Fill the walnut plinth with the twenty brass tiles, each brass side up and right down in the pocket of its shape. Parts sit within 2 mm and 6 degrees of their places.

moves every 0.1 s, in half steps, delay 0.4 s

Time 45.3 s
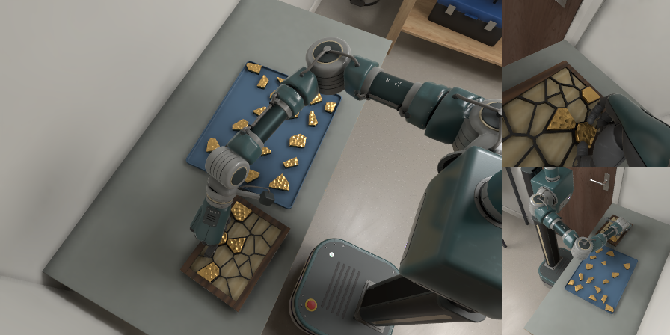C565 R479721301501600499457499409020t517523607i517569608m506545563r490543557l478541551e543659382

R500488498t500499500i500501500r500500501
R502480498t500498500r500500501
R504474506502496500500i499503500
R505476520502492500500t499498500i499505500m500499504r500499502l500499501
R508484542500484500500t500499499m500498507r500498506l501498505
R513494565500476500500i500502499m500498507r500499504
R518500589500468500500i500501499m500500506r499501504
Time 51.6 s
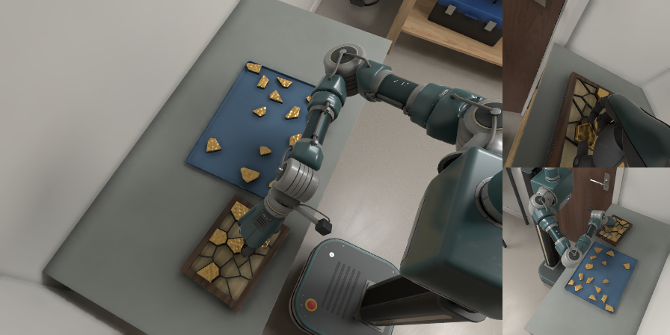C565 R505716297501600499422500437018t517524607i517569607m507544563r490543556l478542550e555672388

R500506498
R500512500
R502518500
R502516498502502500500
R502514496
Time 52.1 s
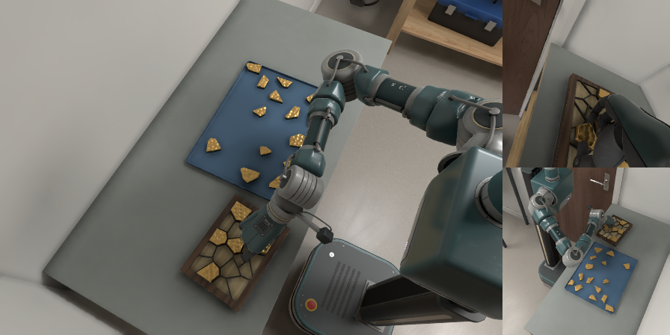C565 R505717295500600499420500440018t517524607i517569607m507544563r490543556l478542550e555673387

R500510496500500500500
R500508498
R502506498
hold
hold
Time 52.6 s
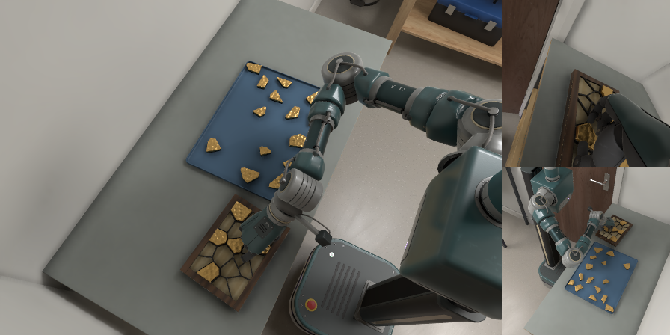C565 R505721295501600500420500440018t517524607i517569608m507544563r490543556l478542550e556676387

R500498498t502509497i501492497
R500494498t500503499i500497499
R500488498t500499500i500501500
R502480498t499498500
R506474508500494500500t499497500i500502500
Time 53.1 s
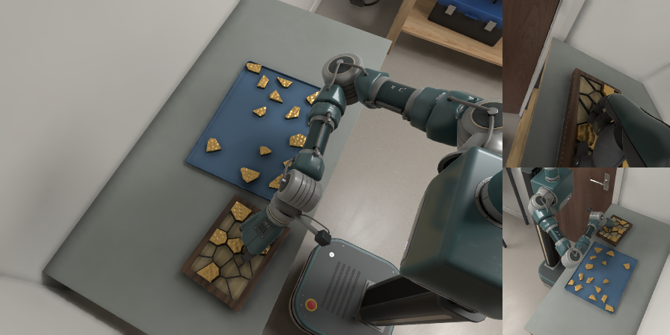C565 R505722295501600499420500440018t517524607i517569608m507544563r490543556l478542550e556676387

R511474521500484500500i500503500m500499505r500499502l500499501
R518484545502470500500t500499500m500498507r500498506l501498505
R525494563502458500500t501503500i500497500m500500510r500498510l501497509
R532500583500448500500t501505500i500495500e563430563
R536500594500442498500t501505500e569428561
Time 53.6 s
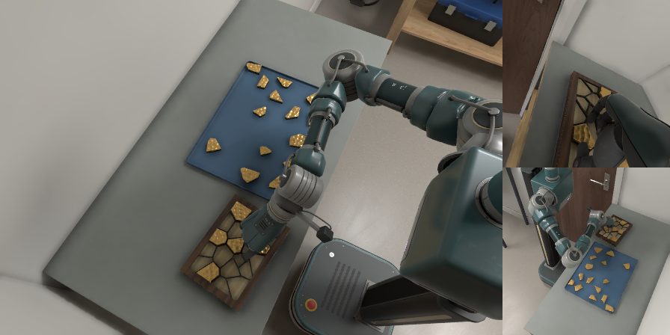C565 R506717297501600499423500436022t516521607i517571608m507544564r490543556l478542551e557672389

R536498600500438498500t500500499i500499500
R538500598500436498500t500502499i501497499m500500499r500500499l500500499
R540502600500434500500t500499500i500499500m500500501r500499500l500501500
R543504608500428500500t500501500i500498500m500499500
R545508612500426498500t500505498i500495498m500500498r500500498l500500498
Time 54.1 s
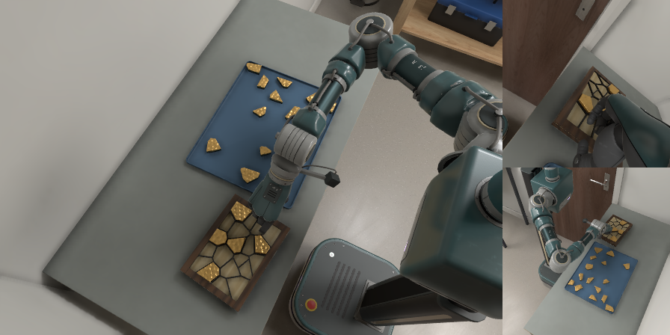C565 R514716319501600500458500409016t517525607i517568608m507544574r490541566l479539560e572658404

R540514598500434498500t500501500i500501500m499500500r500500501l501500500
R533520577500448498500m500500501r500500501e512498503
R522526553502464498500m500500502
R515526535502476498500l500500501
R507518514
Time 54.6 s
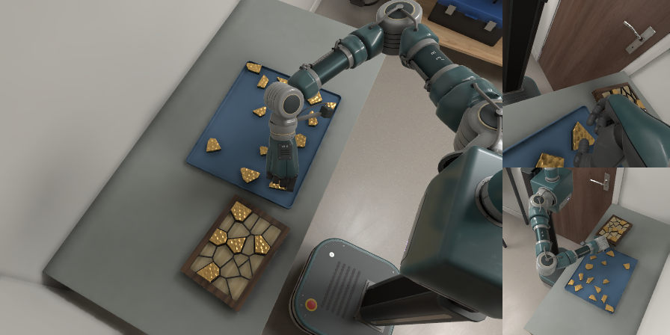C565 R523718345499600499515499401010t517528605i518564606m506544573r490540565l479539558e585656408

hold
hold
R502502496
R502512496
R502524496500498500500t500502500i500498500
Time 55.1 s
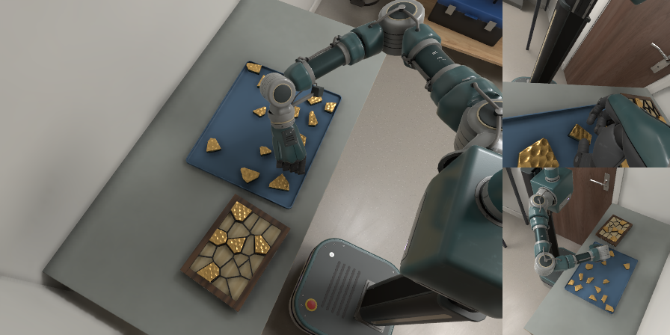C565 R526722354500600499533499406014t517527606i517567607m506544574r490540566l479539560e586657408

R500520498t500505500i500495500
R500510498
Ri500495500
Rt500501500i500495500
R500500498t500500499i500498499m500500499r500500499l500500499
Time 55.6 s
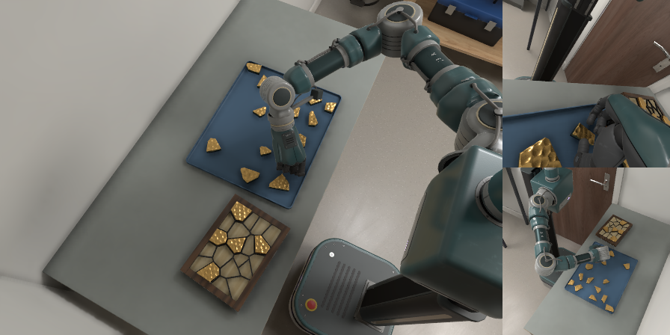C565 R527726354500600499534499406011t517529606i517565608m506544574r490540566l479539560e585658408

Rt501503498i501496497m500500497r500500497l500500497
Rt501507497i501494496
Rt501506497m500500497r500500497l501500497
Rt501508497i502491497m500500497r500500497l501501498
R502496498m500500497r500500497l501501498
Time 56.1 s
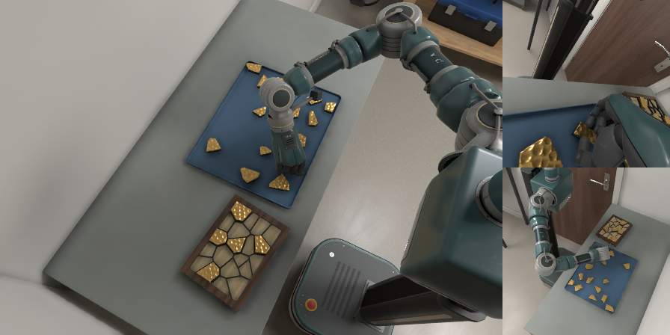C565 R526726354500600499534499406008t517530606i518562607m506544573r490540565l479539559e585658408

R502492498m500500497r500500497l500500498
R500486498m500500497r500500497l500500498
R500480496500502500500
R496472492500510500500i501492495m500500497r500501498l500501498
R495466486500520500500
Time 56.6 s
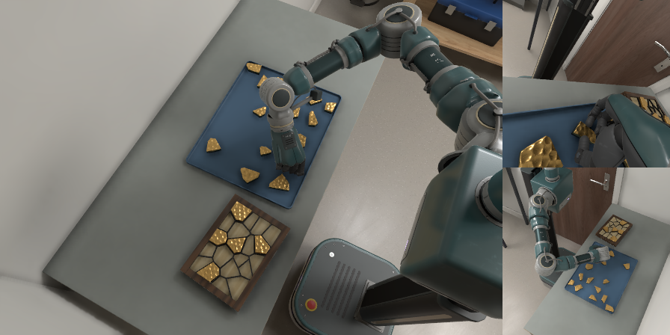C565 R527726354500600499534499406007t518531607i519562608m506544568r490540560l479540555e585658408

R487464475500536500500
R481466467500554500500i501492496m500501498r499501499l500501499e520482507
R474472459502572500500
R468478453502586500500
R468488449500588500500r500501499l500500499
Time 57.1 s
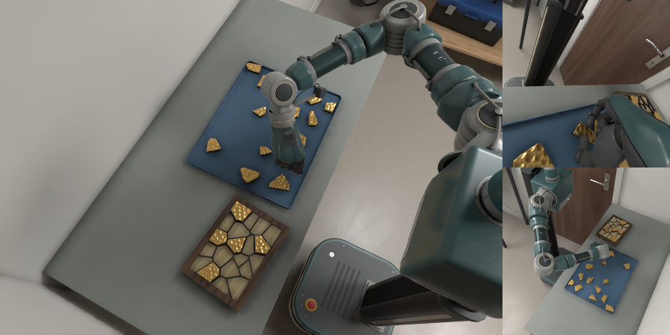C565 R525719351500600499521499402007t518531607i518562608m506544564r490541558l479541552e587656409

R470494451500584502500
R472500453500578502500
R472500455500574502500
R474500455500574500500
R472498455500578500500
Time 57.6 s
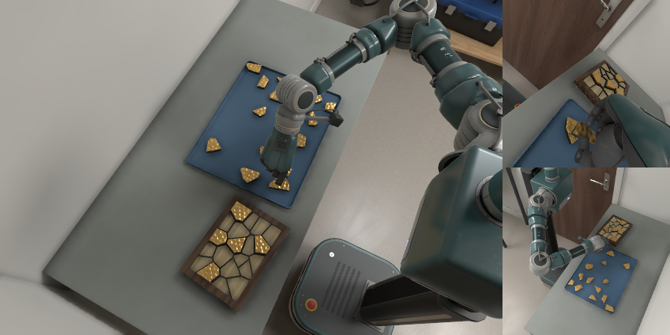C565 R518714341501600500453501412008t518531607i518562608m506545563r490542556l478542551e591653410

R470498453500582502500
R468500451500586502500
R466500448500592502500
R464500446500596502500
R462502444500596500500e380564401
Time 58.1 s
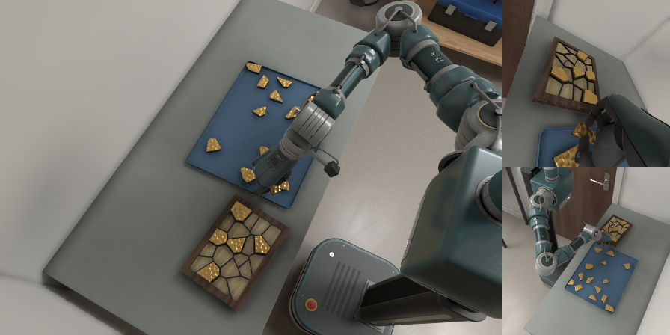C565 R511714330501600500409501459008t518531607i518562608m506545563r490542556l478542551e581660406

R468504451502586500500e394552397
R474506459502574500500e418542404
R483508469502554500500
R491512480502536498500
R495510488502520498500
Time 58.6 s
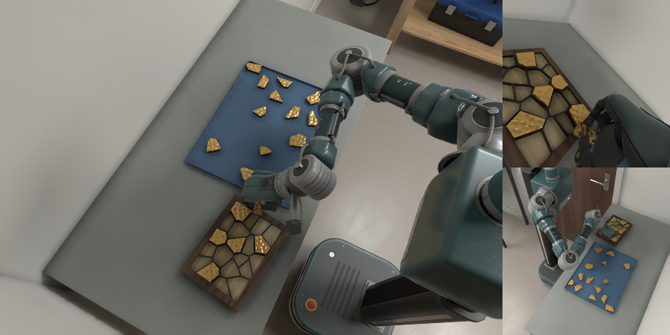C565 R502715317500600499407501536008t518531607i518562608m506545563r490542556l478542551e555676386

hold
hold
hold
R504504500
R504510500
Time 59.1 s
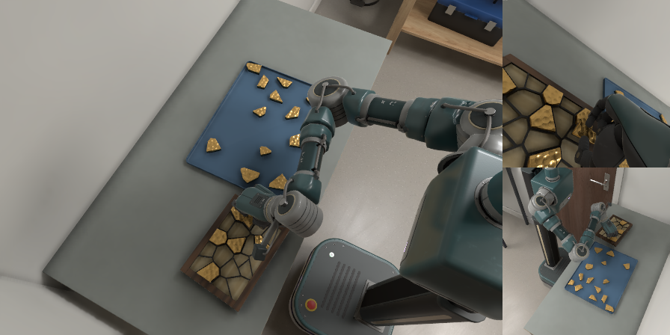C565 R499717313501600499421501562008t518531607i518562608m506545563r490542556l478542551e547682374

R504514498
R502514498
R500510498
R500506498
hold
hold
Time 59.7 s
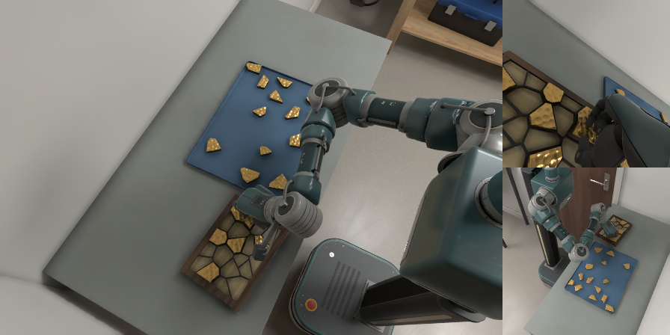C565 R499719313501600500421501561008t518531607i518562608m506545563r490542556l478542551e548683374

Rt500504498i500496498
R500496496t500499500i500499500
R500488498i500501500
R500480500500498500500t500498500i500502500
R504478508500496500500t500497500i500504500m500499502r500499502l500499501
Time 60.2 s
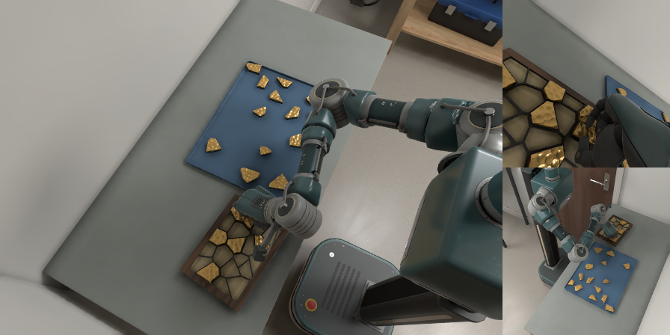C565 R499720313501600500421501561008t518531607i518562608m506545563r490542556l478542551e549683374

R507480520500492500500t500498500m500499506r500499504l500499504
R510486542500486500500m500498507l500499503e532474551
R513494565500480500500t499499500i499503500m500499507r500499506l501499505e555468574
R516498591500472500500t499495500i499506500m500500505e586460596
R521500607500466500500m500501504r500500504l500500503e614454603
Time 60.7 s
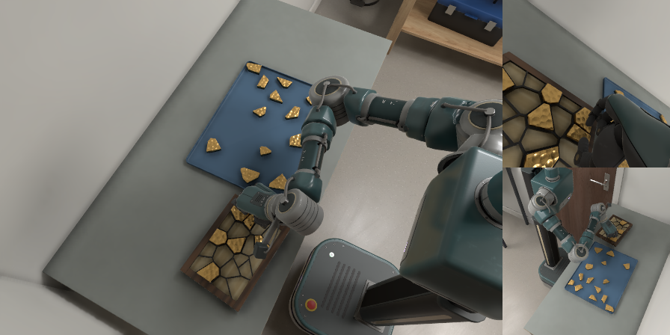C565 R500716315501600500419501559012t518528607i518565608m506544565r490541558l478541552e549681377

R523498619500462502500r500500502l500500502e636444600
R525498623500460500500r500500502
R525498625500460500500
R525500623500460500500l501500501
R523500623500460502500
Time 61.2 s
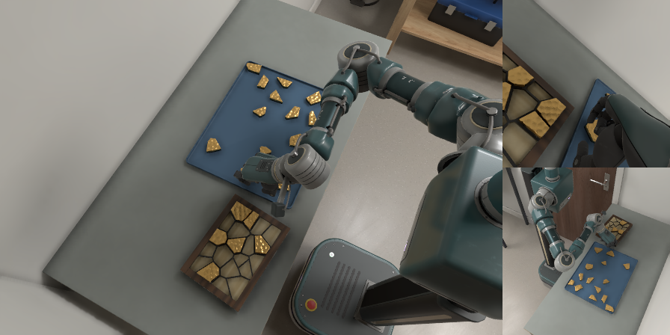C565 R504716339501600499407501537020t517523607i517571608m506543574r490540565l478540558e572671399

R523498623500460502500
R523498625500460500500l500499501
R525500625500460500500
R523504621500460500500
R523510615500462500500
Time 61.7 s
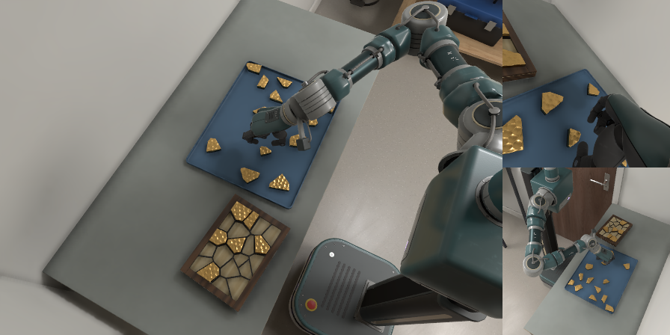C565 R509716371501600499400501503020t517522607i517571608m506544574r490540566l479540559e605656411

R518514597500466502500
R515520577500472502500e498502500
R512526551502480500500e494504500
R507528532502488500500e492510500
R503520512e494508500
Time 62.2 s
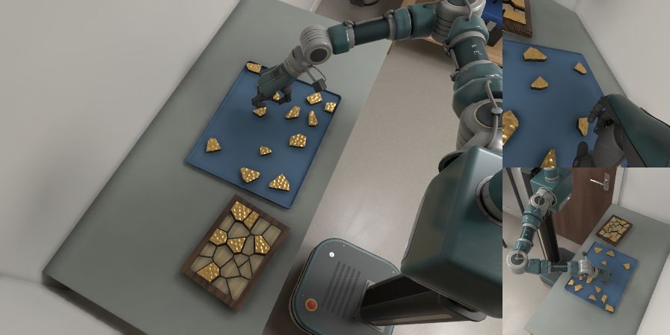C565 R515717401500600499404500471020t517522607i517571608m506544574r490540566l479539560e616651411

R502508502500496500500
hold
hold
R502512496
R502522496t500503500i500497500
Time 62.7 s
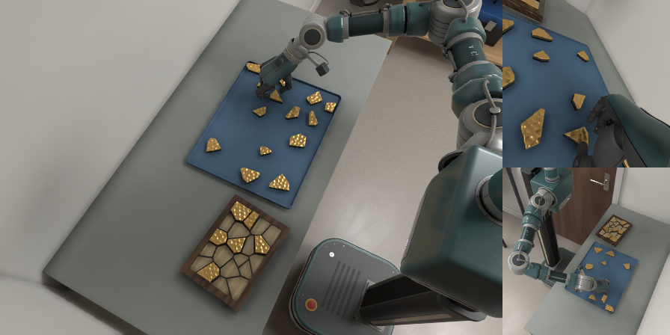C565 R516723410500600499408500462020t517522607i517571608m506544574r490540566l479539560e615652411

R502522496t501505500i501495500
Ri501495500
Ri500495500
Rt500499499i500499499
R500500498t500502498i501496498m500500498r500500498l500501498
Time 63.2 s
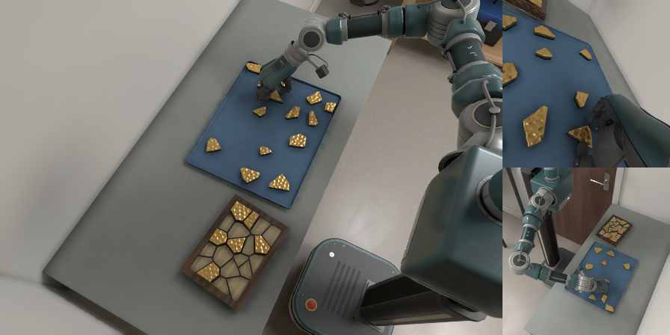C565 R516726410500600499408500461016t517525607i517568608m506544574r490540566l479539560e614653411

R500500498t500506497i501493497m500500497r500500497l501500497
Rt500505498i501495498m500500497r500500497l501500497
Rt500507497i501492497m500500497r500500497l501501497
Rt500508497m500500497r500500497l501500497
R500496496i501491497m500500497r500500497l500500498
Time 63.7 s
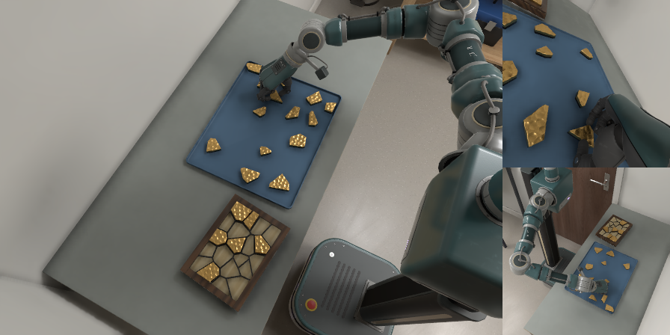C565 R516726410500600499408500461014t517526606i518566607m506544572r490540564l479539558e614653411

R500492496m500500497r500500497l500500498
R500484498
R502478496502502500500m500500497r500501498l500501498
R501472486502504500500
R497468470500506500500i502491496m500500497r500501498l500501498
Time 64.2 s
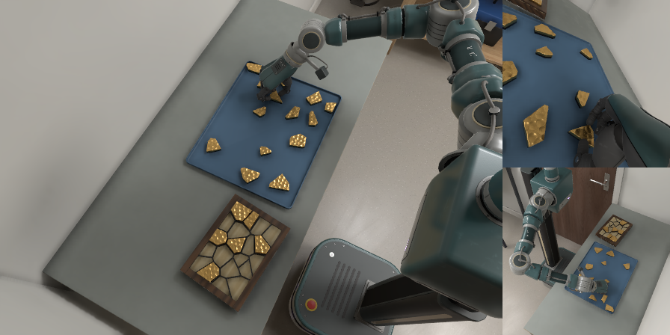C565 R516726410500600499408500461014t517526607i517566608m506544568r490540560l479540554e614653411

R492464446500510500500
R489464423500516500500
R489470395500524500500m500501499r499501499l500501499
R485476375500528500500
R482486361500532500500
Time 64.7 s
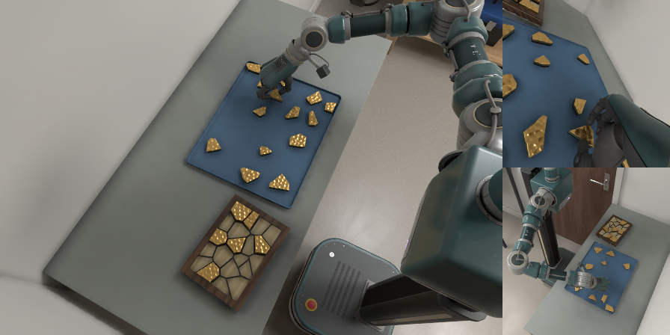C565 R516719405500600500406500465014t517526607i518566608m507544564r490541557l478541551e616651411

R482494357500532500500r500502500e440520501
R480500357500534500500
R480498357500534500500
R482500357498534500500
R482498357500534502500
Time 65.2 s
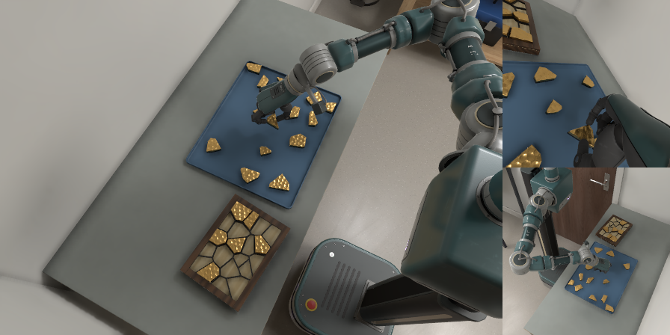C565 R512714374501600500401501488014t517526607i518566608m506545563r490542556l478542551e610653411

R480498357500534502500e352562444
R480500355500532500500e343560419
R482500357500532500500e348556397
R484500357500532500500e359556376
R484500359500532500500e376550362
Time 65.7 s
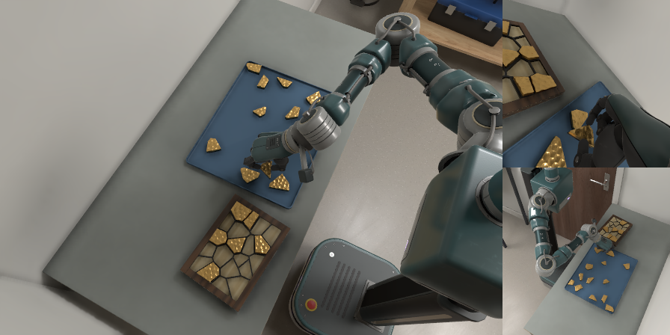C565 R508715338500600500401500517014t517526607i518566608m506545563r490543556l478542551e578667403

R484504365500530498500e390526361
R487506383500526498500e409496380
R490506407502520500500e428474405
R493508436500514502500e449468434
R496510460500510500500e466470460
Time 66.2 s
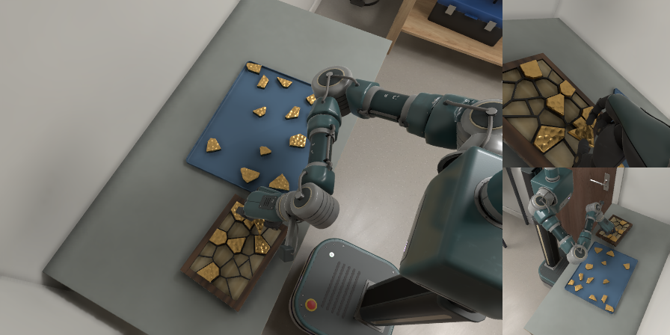C565 R503715303501600499410501543014t517526607i518566608m506545563r490543556l478542551e544680372

R499508480
hold
hold
R502498500
hold
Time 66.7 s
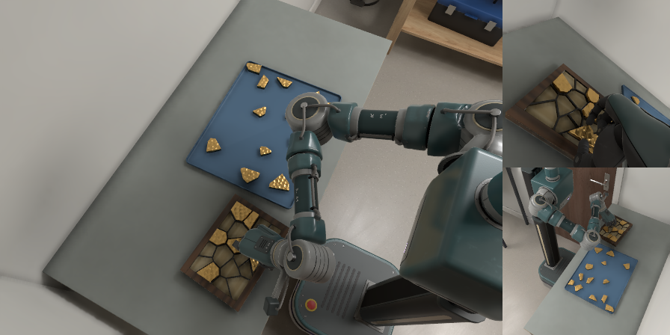C565 R501717288501600500416501554014t517526607i518566608m506545563r490543556l478542551e532674356

hold
R502504500e498494502
R502510500500502502500e496488504
R502514500e496488502
R502514498e496488502
R502512498e498494502
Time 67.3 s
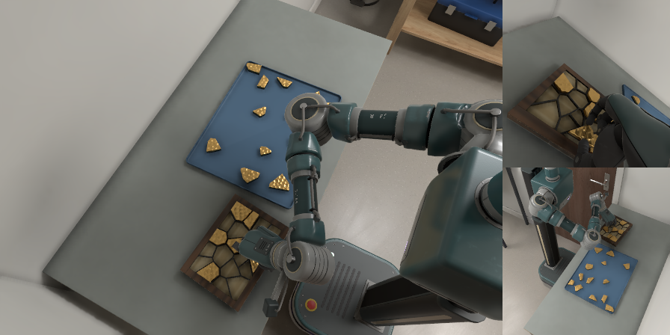C565 R501717288501600500416501554014t517526607i518566608m506545563r490543556l478542551e532673356

R502510498e500498502
R502508498
R500506498
Rt502508497
hold
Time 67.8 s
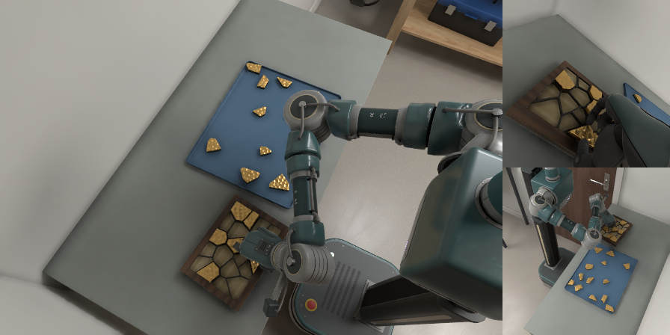C565 R501721288500600500416500555014t517526607i518566608m506545563r490543556l478542551e531671356

R502500498
hold
Rt501506498i501493497
R500498500t500502499i500498499
R500494500t500499500i500501500
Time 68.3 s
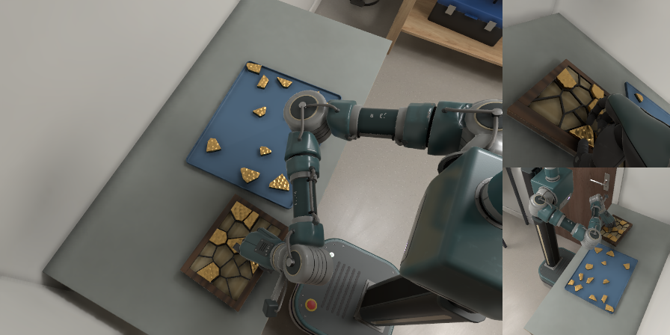C565 R501722288500600500416500555014t517526607i518566608m506545563r490543556l478542551e531672356

R502488498t500498500
R502482500t500497500i500502500
R504476508i499504500m500499503r500498502l500499502e493472514
R503476524500498500500m500499507r500499503l500499503e495456528
R506484548t499500499m500498507r500498506l501498506e508458552
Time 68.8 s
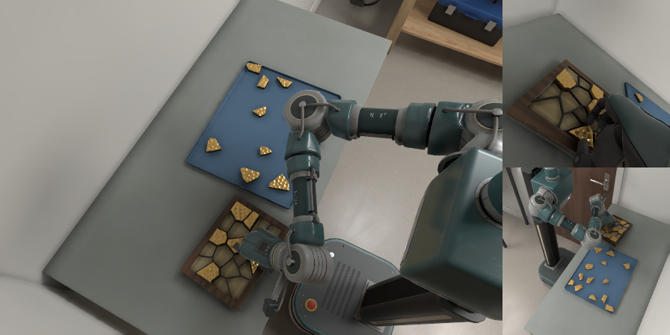C565 R501721288500600500416500555015t518526607i518566608m506545563r490543556l478542551e531672357

R509494570500496498500t499499499i499502499m500500506r500499505l501499503
R512498597500494498500t499497499i499504499m500500505r500500504
R513500617500494500500r500500502l500500502e571472615
R516500631500494500500t500498500i500502500r500500502e591468622
R516500635500492500500r500500502e607464619
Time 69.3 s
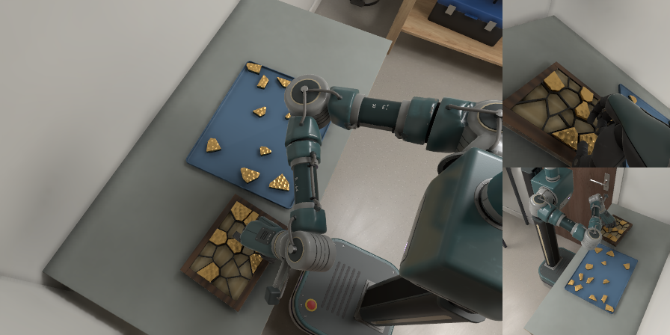C565 R502717297501600500415501553019t517523606i517571608m506543570r490541562l478540556e533664366

R516500635500492500500r500500502l500500502e619462609
R514500635502494500500r500499501e624460593
R514502631502494500500r500499501e629464578
R515508623500494500500
R513512607500494500500l501499501
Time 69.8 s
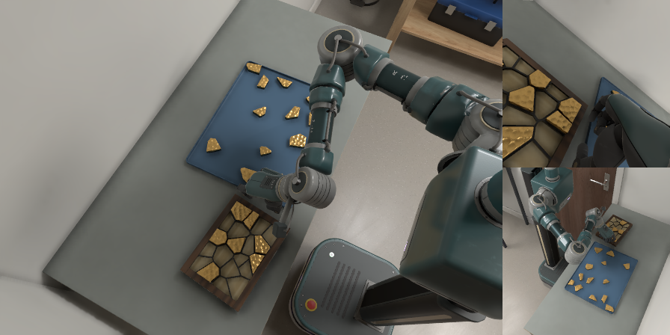C565 R506717330501600499412501548024t517520606i517574607m506543574r490541565l478540558e556656395

R510518587
R505524558502496500500
R502526536
R501518516
hold
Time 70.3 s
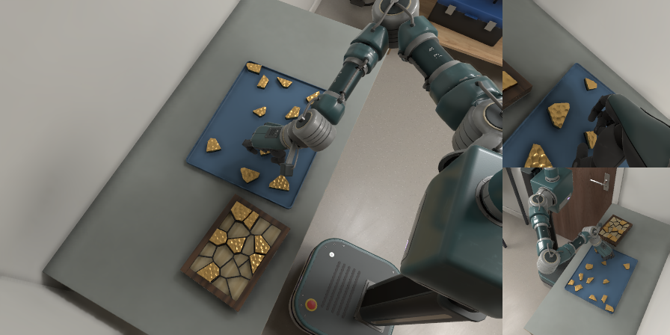C565 R509719359501600499410501544024t517520606i517574607m506543574r490540566l479539560e584650409

hold
hold
R502510496
R504520496t500503500i500497500
R504518496t500505500i500495500e500504500
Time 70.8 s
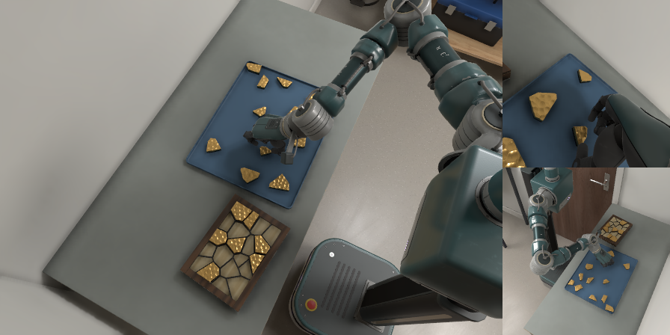C565 R509723364501600500409501542024t517520606i517574607m506543574r490540566l479539560e588651410

R502508498e500494502
Rt500503500i500495500e500498500
Rt500501500i500498500
Rt500500499i500498499r500500499l500500499
Rt500504499i501495498m500500497r500500497l500500498
Rt500507498i501493497l501500497
